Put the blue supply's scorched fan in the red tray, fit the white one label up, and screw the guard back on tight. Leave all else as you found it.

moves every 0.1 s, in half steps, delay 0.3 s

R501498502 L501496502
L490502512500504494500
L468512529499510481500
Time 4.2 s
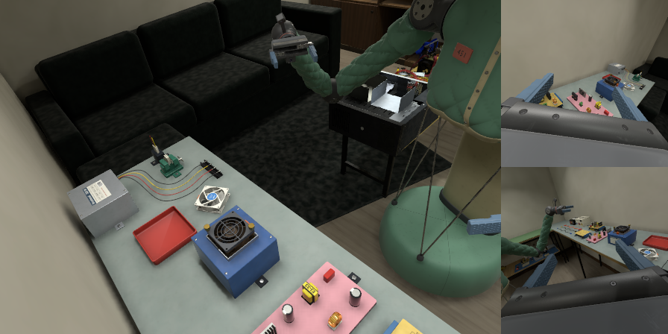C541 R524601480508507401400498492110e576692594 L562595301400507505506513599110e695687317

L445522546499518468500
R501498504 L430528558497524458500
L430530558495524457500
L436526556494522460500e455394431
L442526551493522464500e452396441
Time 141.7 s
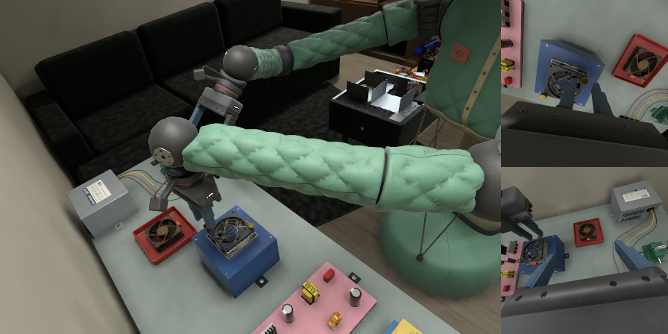C541 R454614410443564449434500575108e516626551 L458633360500600500421500562029e582589332

L503504501500482500500
hold
hold
hold
hold
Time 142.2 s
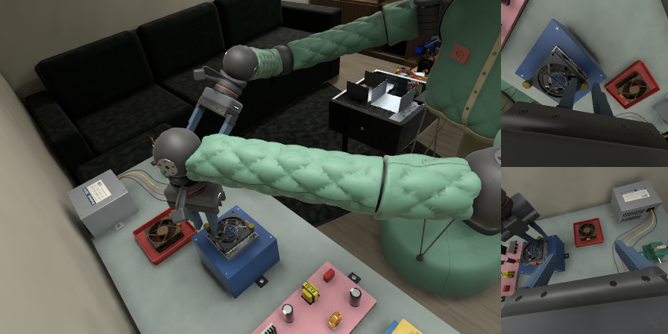C541 R454614410443564449434500575108e517626551 L458638360500600500404500529029e582592331

hold
L504496499
hold
hold
hold
L503496501500500500472
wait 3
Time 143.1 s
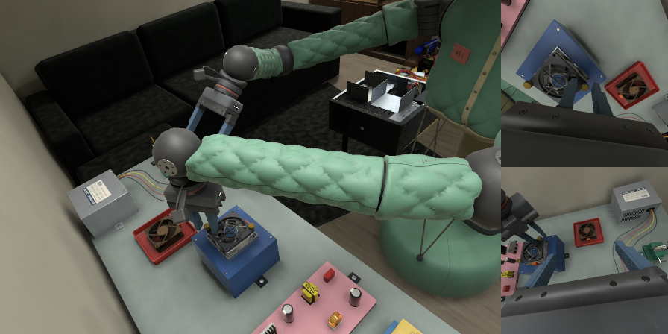C541 R454614410443564449434500575108e516626551 L458638360500600500404500529029e583592331

L504498500500508500500
L504498500500544500500
L504498500500584500500
L504498500500608500500
L504498500500610500500
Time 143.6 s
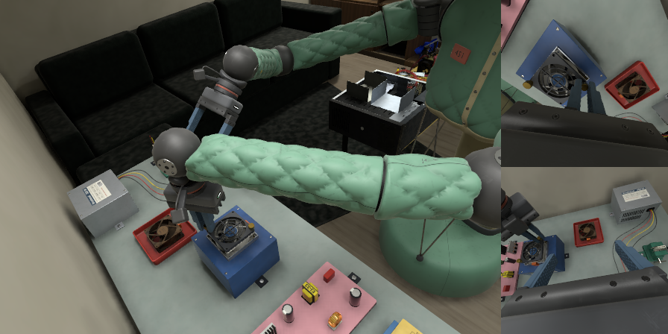C541 R454614410443564449434500575108e517626551 L458638360500600500405500530012e582592331

L504498500500610500500
L504498500500612500500
L504498500500610500500
L504498500500612500500
L504498500500614500500
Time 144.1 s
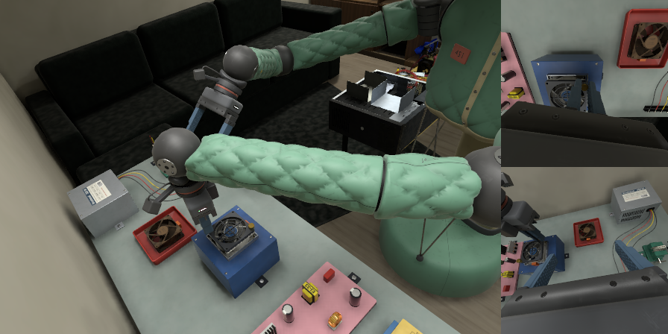C541 R454614410443564449434500575108e516626551 L458638360500600500456500590012e582592331

L504498500500610500500
L504498500500612500500
L504498500500610500500
L504498500500612500500
L504498500500610500500
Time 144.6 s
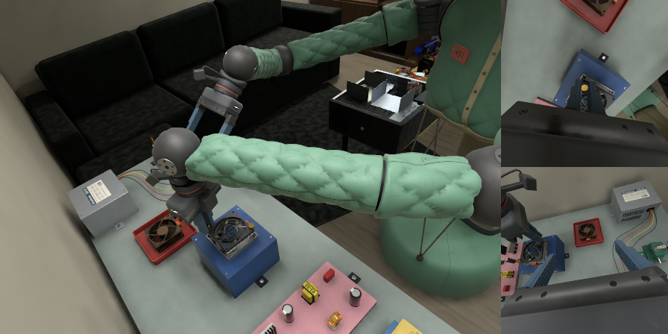C541 R454614410443564449434500575108e516626551 L458638360500600500561500579012e582591331

L504498500500614500500
L504498500500612500500
L504498500500612500500
L504498500500612500500
L504498500500610500500
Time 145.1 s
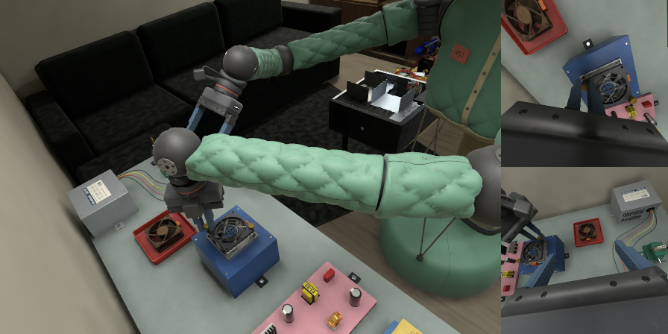C541 R454614410443564449434500575108e516626551 L458638360500600500600500491012e583591331

L504498500500610500500
L504498500500612500500
L504498500500604500510
L504498500500566500500
L503498501500528500500
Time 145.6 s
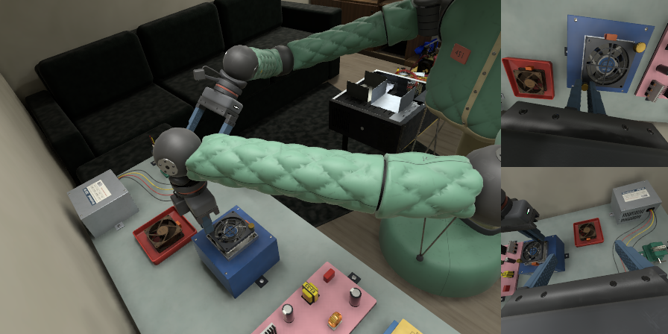C541 R454614410443564449434500575108e516626551 L458638360500600500554500416012e583591331

hold
L503496501
hold
hold
hold
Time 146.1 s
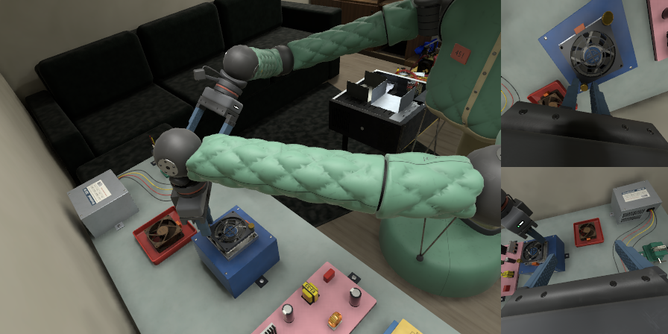C541 R454614410443564449434500575108e516626551 L458638360500600500496500400022e583591331

L503496501500454500500
L503496501500408500500
L501498502500390500500
L503498501500390500500
L503496501500390500500
L502496499500388500500
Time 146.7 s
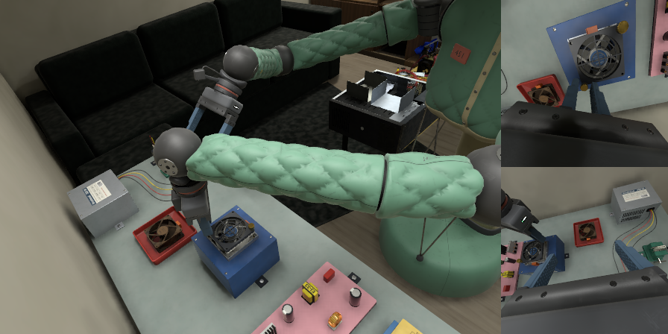C541 R454614410443564449434500575108e517626551 L458638360500600500529500404022e583591331

L502496499500388500500
L502498499500390500500
L503496501501388502500e489504515
L504496500501390502500
L504496499500390500500
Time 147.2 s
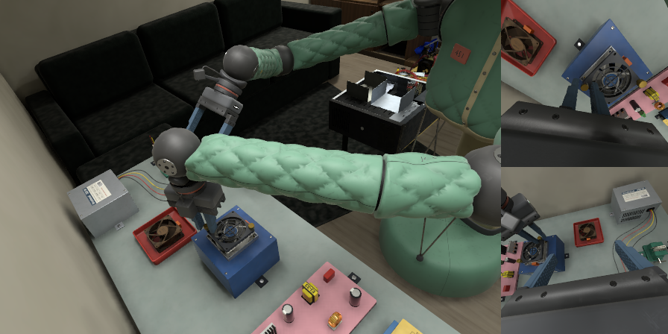C541 R454614410443564449434500575108e516626551 L458638360500600500596500473022e582591331

L503502501500388500500
L501498502500390500500
L503496501500390500500
L503496501500388500500
L503496501500388500500
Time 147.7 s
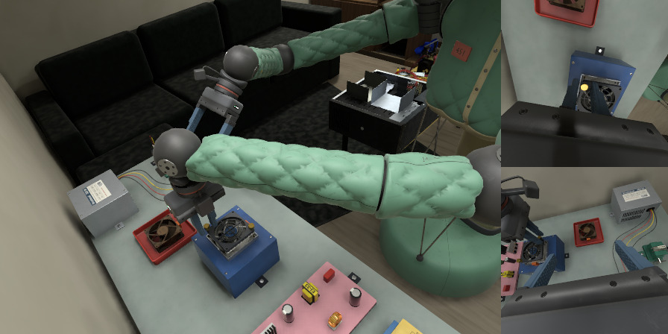C541 R454614410443564449434500575108e517625551 L458638360500600500579500561022e583591331

L503496501500388500500
L503496501500388500500
L503498501500390500500
L503498501500388500500
L503496501500388500500
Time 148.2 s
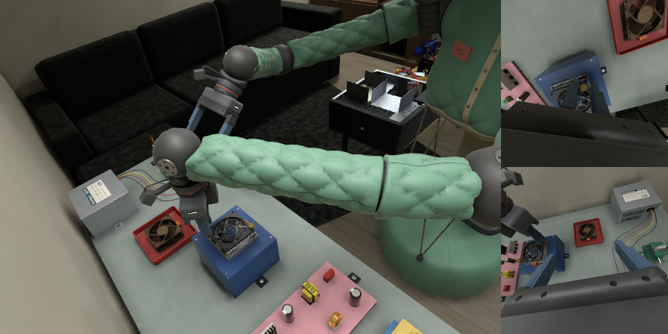C541 R454614410443564449434500575108e517625551 L458638360500600500479500598022e582592331

L503496501500390500500
L504496499500388500500
Re498506490 L504498499500390500500e485504518
L502496499500390500500
L503496501500390500500
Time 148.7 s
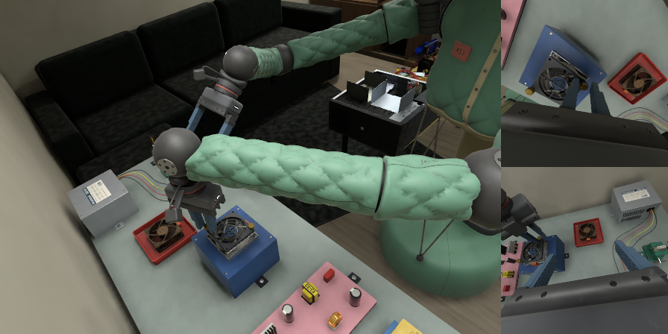C541 R454614410443564449434500575108e517625551 L458638360500600500406500533022e582592331

L503496501500388500500
L503498501500396500500
L503496501500434500500
L503496501500476500500
hold
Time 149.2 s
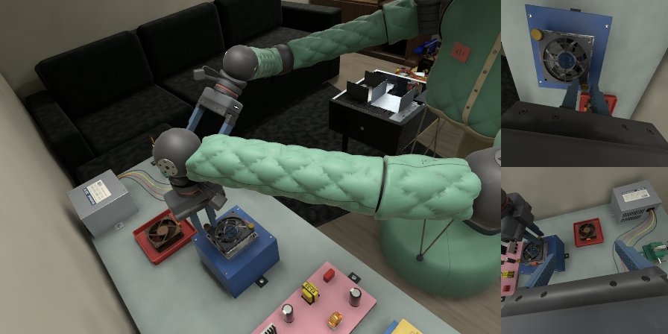C541 R454614410443564449434500575108e517625551 L458638360500600500422500437022e582592331

L503498501500500500478
hold
hold
hold
L503496501500508500500
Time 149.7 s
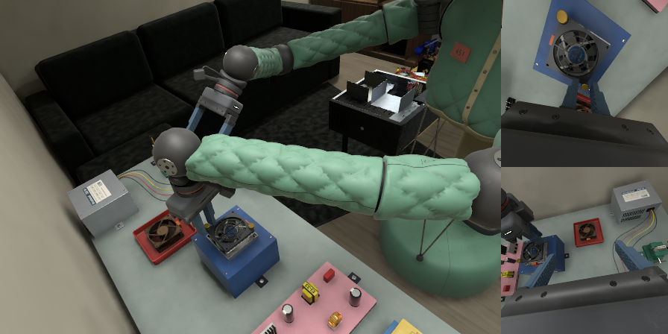C541 R454614410443564449434500575108e517625551 L458638360500600500444500417022e582592331

L503496501500546500500
L503496501500586500500
L503496501500608500500
L503496501500608500500
L503496501500610500500
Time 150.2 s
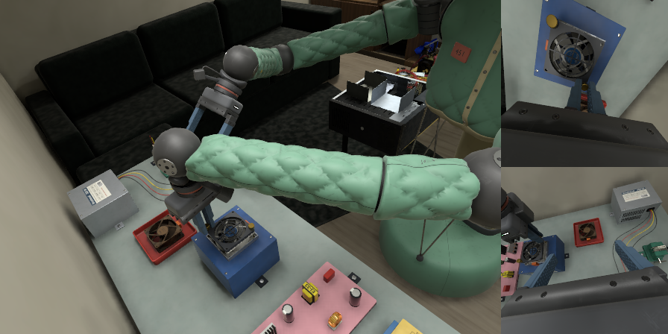C541 R454614410443564449434500575108e517625551 L458638360500600500426500432012e582592331

L503496501500612500500
L503496501500610500500
L503496501500612500500
L503496501500610500500
L503496501500612500500
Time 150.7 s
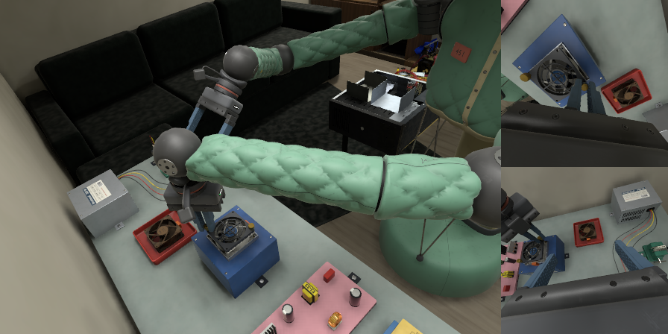C541 R454614410443564449434500575108e517625551 L458638360500600500401500516012e582592331

L503496501500612500500
L503496501500610500500
L503496501500610500500
L503496501500612500500
L503496501500610500500
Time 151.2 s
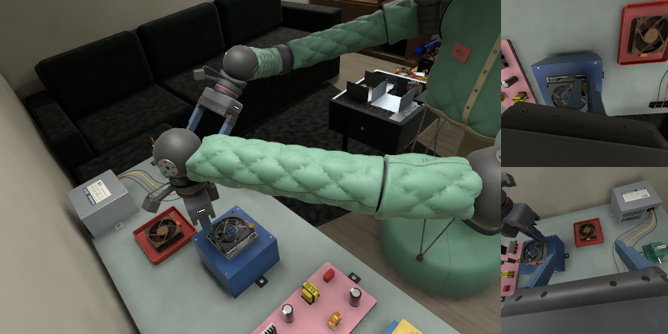C541 R454614410443564449434500575108e517625551 L458638360500600500463500593012e583591331

L503496501500612500500
L503496501500612500500
L503496501500614500500
L503496501500612500500
L503496501500612500500
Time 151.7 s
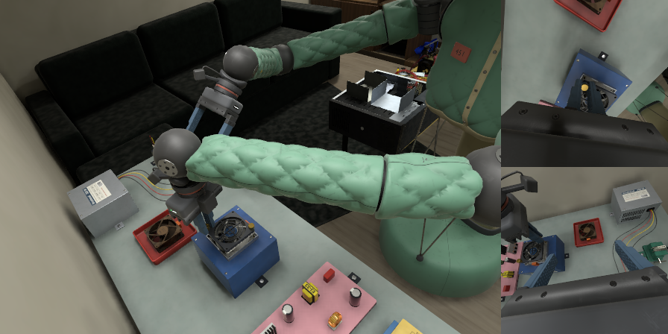C541 R454614410443564449434500575108e517625551 L458638360500600500567500574012e583591331

L503496501500612500500
L503496501500610500500
L503496501500612500500
L503496501500612500500
L503496501500610500500
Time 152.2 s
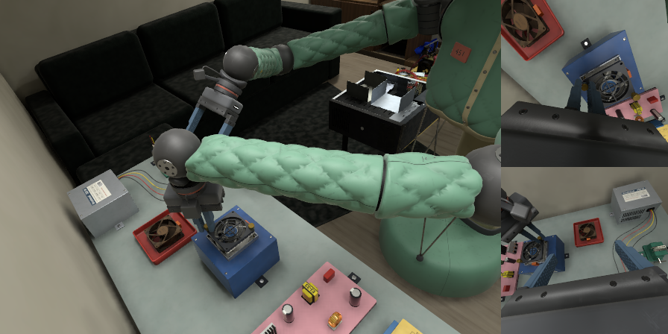C541 R454614410443564449434500575108e517625551 L458638360500600500598500481012e583591331

L503496501500610500500
L503496501500612500500
L503496501500604500510
L503496501500564500500
L503496501500522500500
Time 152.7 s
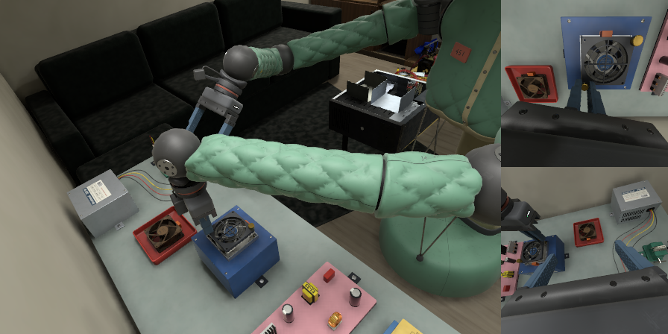C541 R454614410443564449434500575108e517625551 L458638360500600500535500406012e582590331

L503498501500504500500
hold
hold
hold
L504496500500454500500
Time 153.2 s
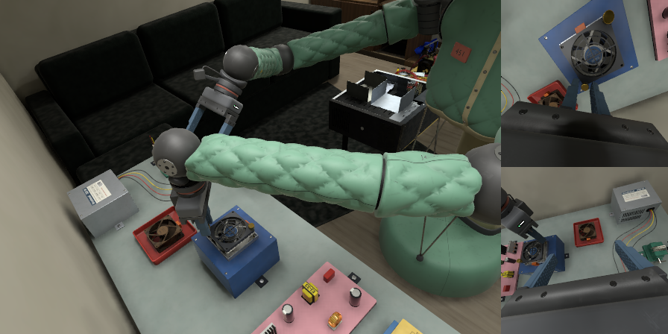C541 R454614410443564449434500575108e517625551 L458638360500600500496500400022e582590331

L504496500500408500500
L502496499500390500500
L502496499500390500500
L503496501500390500500
L503496501500390500500
L503498501498388501500
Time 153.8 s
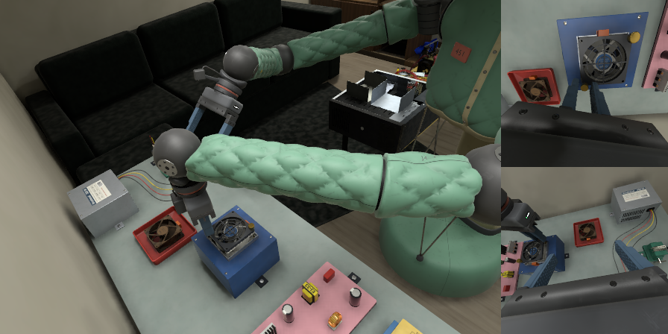C541 R454614410443564449434500575108e517625551 L458638360500600500547500412022e582591331

L503498501498388501500
L503496501501388502500
L504496499501388502500
L504498499500388500500
L503498501500388500500
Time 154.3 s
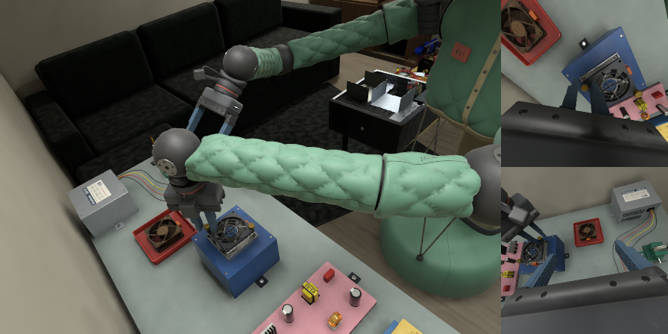C541 R454614410443564449434500575108e517625551 L458638360500600500600500493022e582591331

L503496501500388500500
L503496501500390500500
L503496501500386500500
Re498506490 L503498501500388500500e485504518
L502498499500388500500
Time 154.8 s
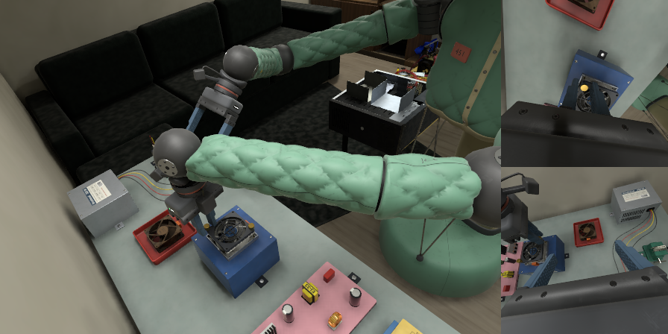C541 R454614410443564449434500575108e517625551 L458638360500600500558500582022e582592331

L502496499500390500500
L503494501500388500500
L504496500500390500500
L503496501500390500500
L503498501500388500500
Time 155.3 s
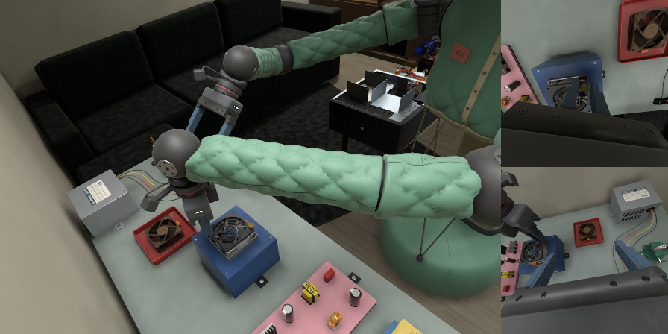C541 R454614410443564449434500575108e516625551 L458638360500600500469500595022e582591331

L503498501498390501500
L502498499498388501500
L502496499500390500500
L503496501502388499500
L504496500500388500500
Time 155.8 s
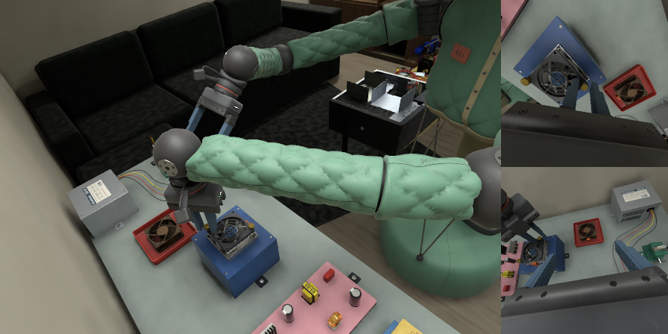C541 R454614410443564449434500575108e516625551 L458638360500600500401500513022e582592331

L504496500500396500500
L503496501500432500500
L503498501500474500500
hold
L502496499500500500478
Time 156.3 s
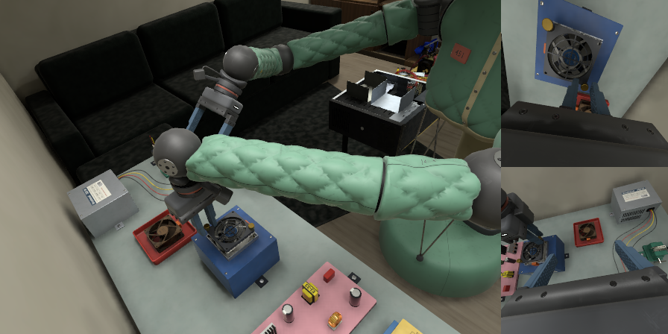C541 R454614410443564449434500575108e516625551 L458638360500600500435500424022e582593331

hold
L503496501
hold
L503498501500508500500
L503498501500546500500
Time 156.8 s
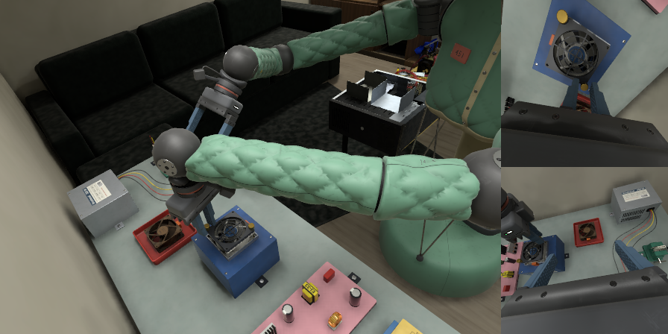C541 R454614410443564449434500575108e516625551 L458638360500600500445500417013e582593331

L503498501500586500500
L503498501500606500500
L503498501500610500500
L503498501500612500500
L503498501500612500500
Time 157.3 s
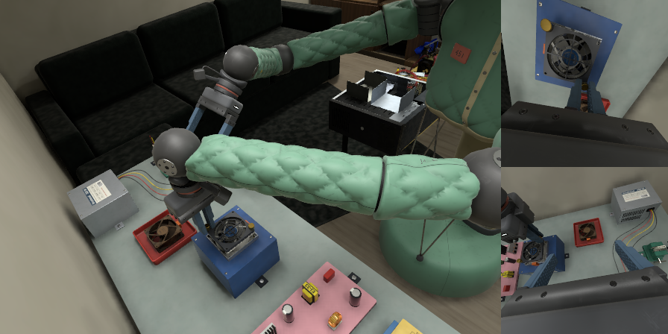C541 R454614410443564449434500575108e516625551 L458638360500600500421500439012e582592331

L503498501500612500500
L503498501500610500500
L503498501500612500500
L503498501500610500500
L503498501500610500500
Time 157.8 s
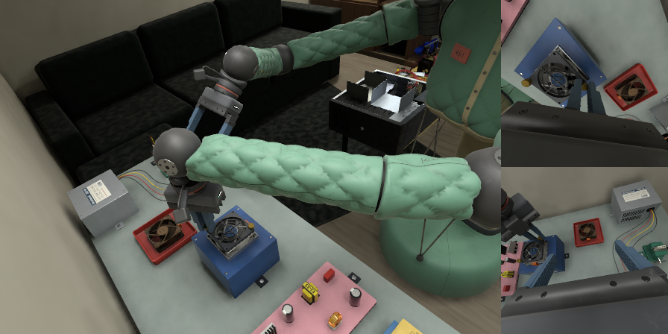C541 R454614410443564449434500575108e516625551 L458638360500600500403500526012e582592331

L503498501500612500500
L503498501500610500500
L503498501500610500500
L503498501500612500500
L503498501500612500500
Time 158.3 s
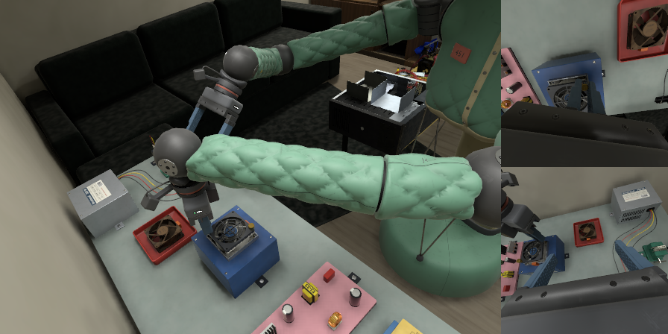C541 R454614410443564449434500575108e516625551 L458638360500600500482500598012e583592331

L503498501500612500500
L503498501500610500500
L503498501500610500500
L503498501500612500500
L503498501498610501500
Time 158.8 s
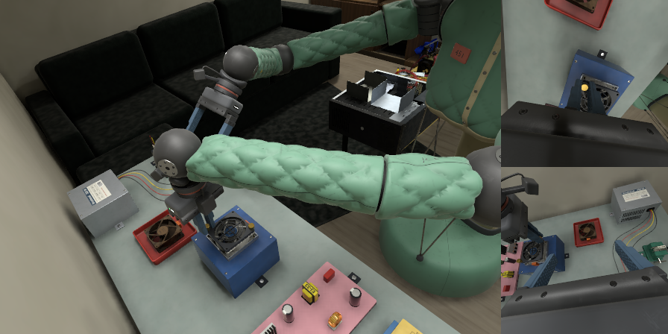C541 R454614410443564449434500575108e516625551 L458638360500600500567500574012e583591331

L503498501498612501500
L503498501500610500500
L503498501500612500500
L503498501500610500500
L503498501500610500500
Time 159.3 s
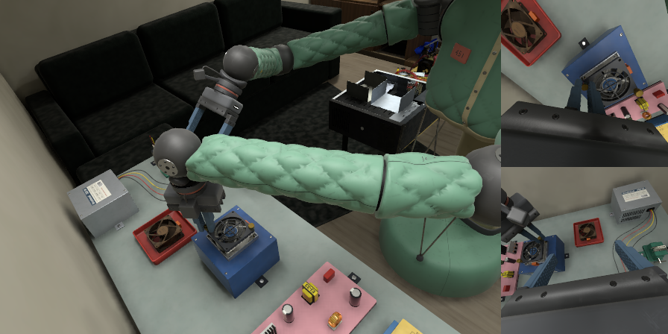C541 R454614410443564449434500575108e516625551 L458638360500600500596500472012e583591331

L503498501500610500500
L503498501500604500510
L503498501500566500500
hold
L503496501500504500500
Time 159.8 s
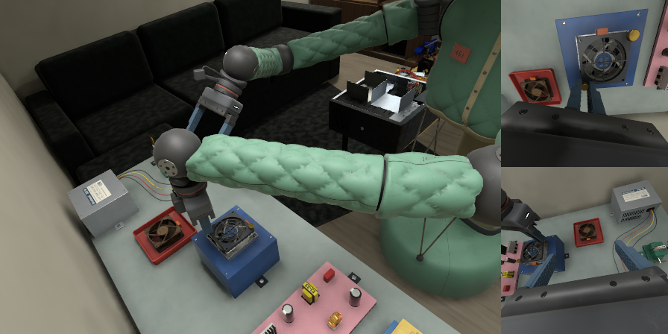C541 R454614410443564449434500575108e516625551 L458638360500600500526500403012e583591331

hold
hold
hold
L504498499500454500500
L504498499500408500500
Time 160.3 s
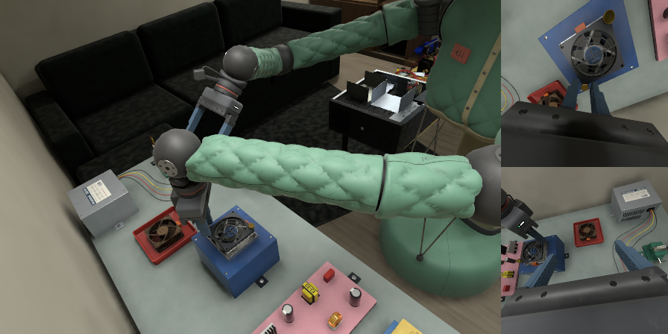C541 R454614410443564449434500575108e516625551 L458638360500600500497500400022e583591331

L503496501500390500500
L503496501500390500500
L503496501500388500500
L503496501500388500500
L503496501500388500500
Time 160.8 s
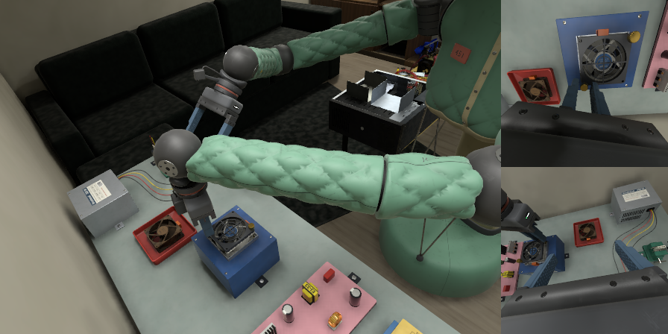C541 R454614410443564449434500575108e516625551 L458638360500600500547500412022e583591331

L503498501500390500500
L502498499500388500500
L502496499500390500500
L504496499500388500500
Re500508489 L504498500498388501500e487504516
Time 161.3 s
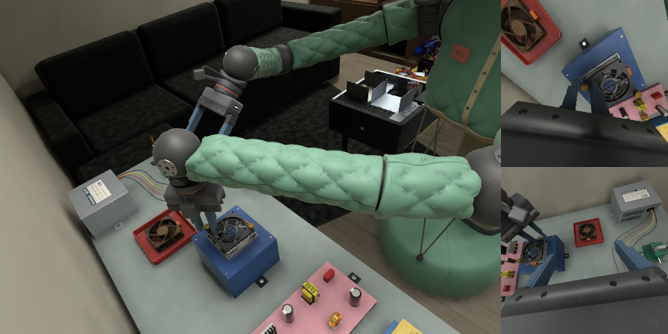C541 R454614410443564449434500575108e516625551 L458638360500600500600500495022e582591331

L503498501498388501500
L503496501501392502500
L503496501501390502500
L502496499500388500500
L503496501500388500500
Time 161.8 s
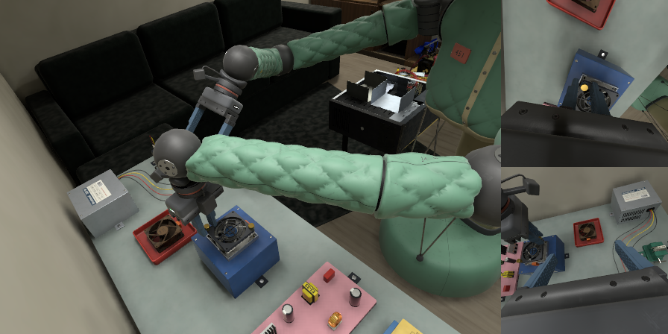C541 R454614410443564449434500575108e516626551 L458639360500600499557500582022e582591331

L503498501500386500500
L503498501500390500500
L503496501500388500500
L502496499500388500500
L502498499500390500500
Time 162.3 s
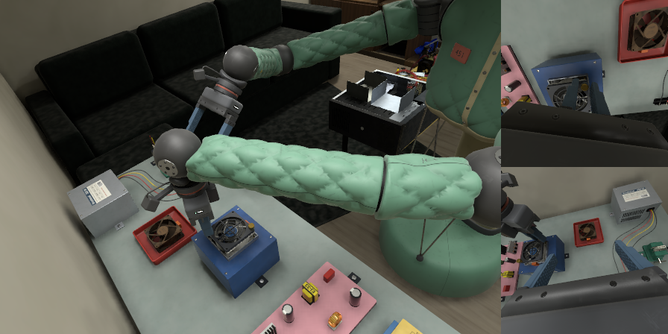C541 R454614410443564449434500575108e516626551 L458638360500600500469500595022e583592331

L503498501500392500500
L504496500500390500500
L504496500500388500500
L503496501500388500500
L503498501500388500500
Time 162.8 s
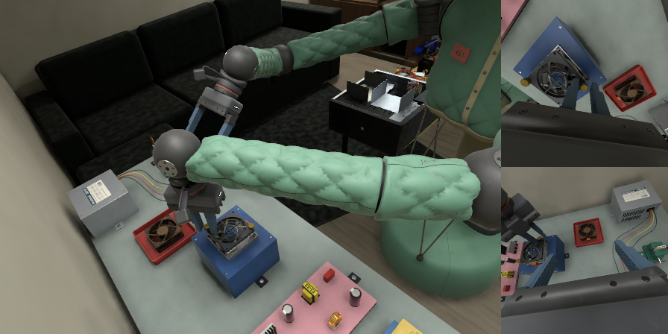C541 R454614410443564449434500575108e516626551 L458639360500600500401500513022e582592331

L503498501500396500500
L503498501500436500500
L503496501500476500500
hold
L502496499500500500478
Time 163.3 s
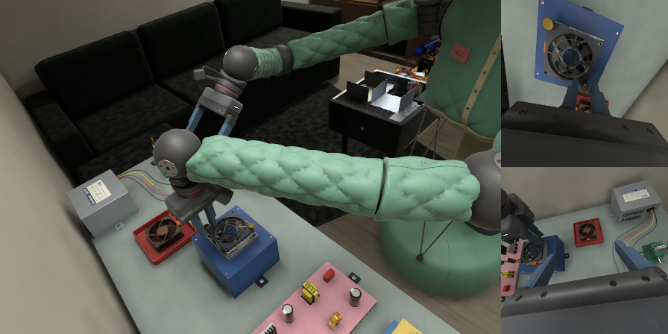C541 R454614410443564449434500575108e516626551 L458639360500600500436500423022e582593331

hold
hold
hold
L503496501500508500500
L503496501500546500500
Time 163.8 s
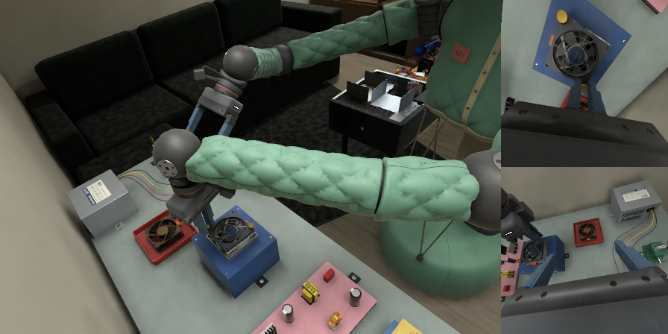C541 R454614410443564449434500575108e516626551 L458638360500600500444500417013e582593331

L503496501500586500500
L503496501500606500500
L503496501500612500500
L503496501500612500500
L503496501500612500500
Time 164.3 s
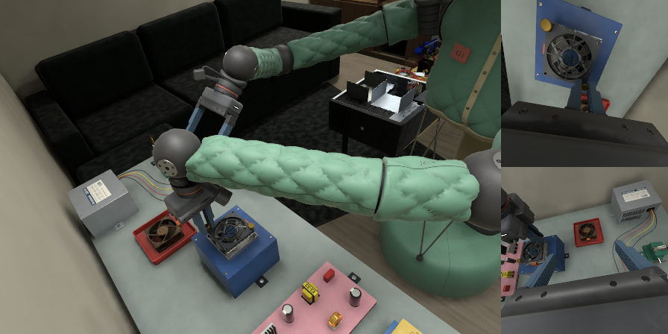C541 R454614410443564449434500575108e516626551 L458638360500600500421500439012e582593331

L503496501500610500500
L503496501500612500500
L503496501500610500500
L503496501500610500500
L503496501500612500500
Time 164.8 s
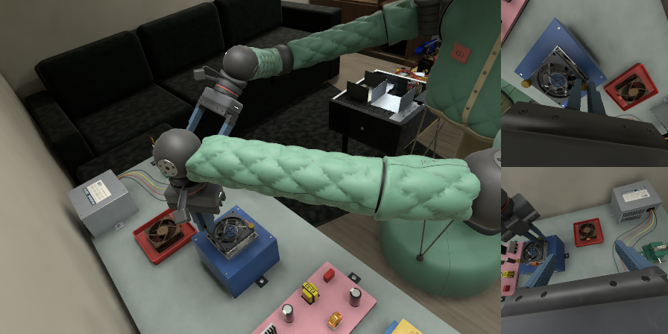C541 R454614410443564449434500575108e516626551 L458638360500600500407500536012e582592331

L503496501500612500500
L503496501500610500500
L503496501500610500500
L503496501500610500500
L503496501500610500500
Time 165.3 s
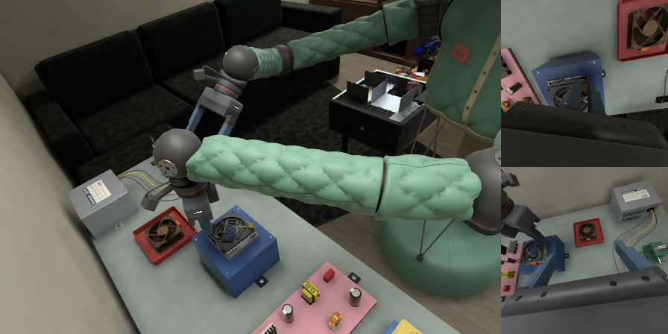C541 R454614410443564449434500575108e516626551 L458638360500600500482500598012e583592331

L503496501500610500500
L503496501500610500500
L503496501500612500500
L503496501500610500500
L503496501500610500500
